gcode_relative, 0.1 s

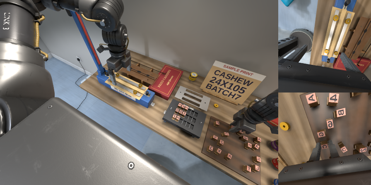R 556 -277 25, 0 0 -100, -100 2 0, 27. L 431 331 209, 0 0 -100, 100 -2 0, 110. Base. Camera 114 38 622, 52 31 -80, 51 -86 0

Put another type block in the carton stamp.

T1 G91 G1 X0.0 Y0.0 Z0.0 A0.0 B0.0 C0.0 S0.0
